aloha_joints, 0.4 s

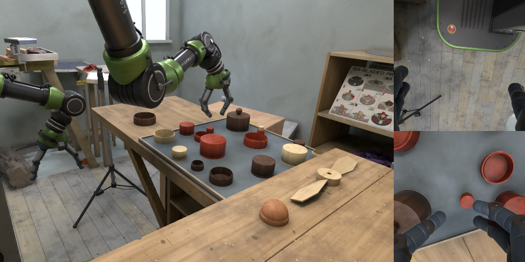R joints -27 19 87 -28 -77 -136, 592 -11 889, 0 0 -100, -95 30 0, 35, tips 0 -27 145, 12 26 146, -12 25 147. L joints 1 -40 108 0 -108 -1, 101 222 699, 0 0 -100, -100 0 0, 126, tips 0 75 145, 12 -74 147, -12 -74 147. Torso joints 653. Base. Camera -68 -714 1196, 59 72 -37, 78 -62 4
[0.011, -0.700, 1.894, -0.005, -1.890, -0.012, 1.00, 0.000, 0.075, 0.145, 0.012, -0.074, 0.147, -0.012, -0.074, 0.147, -0.478, 0.339, 1.513, -0.482, -1.339, -2.374, 0.28, 0.000, -0.027, 0.145, 0.012, 0.026, 0.146, -0.012, 0.025, 0.147, 0.653, 0.000, 0.000, 0.000]

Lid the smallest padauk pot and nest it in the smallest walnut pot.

[0.010, -0.701, 1.894, -0.005, -1.890, -0.012, 1.00, 0.000, 0.075, 0.145, 0.012, -0.074, 0.147, -0.012, -0.074, 0.147, -0.500, 0.321, 1.506, -0.493, -1.334, -2.344, 0.28, 0.000, -0.026, 0.146, 0.012, 0.026, 0.146, -0.012, 0.026, 0.147, 0.653, 0.000, 0.000, 0.000]
